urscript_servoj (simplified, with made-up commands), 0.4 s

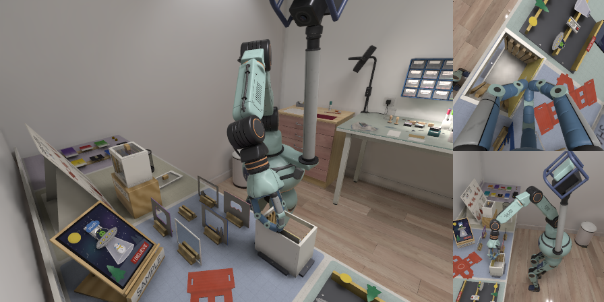R joints -40 28 91 26 42 8, 392 453 126, -4 45 -89, 98 21 6, 1, tips 0 -9 147, 6 5 146, -7 4 146. Torso joints 277. Base. Camera 758 742 534, -54 -74 -40, -80 60 -3
servoj([-0.6937, 0.4932, 1.5939, 0.4596, 0.7302, 0.1425])
rq_move(254)
set_thumb([0.000, -0.009, 0.147])
set_index([0.006, 0.005, 0.146])
set_middle([-0.007, 0.004, 0.146])
set_torso([0.277])
set_base([0.000, 0.000, 0.0000])

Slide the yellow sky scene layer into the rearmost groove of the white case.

rq_move(238)
set_thumb([0.000, -0.014, 0.146])
set_index([0.010, 0.007, 0.146])
set_middle([-0.010, 0.006, 0.146])
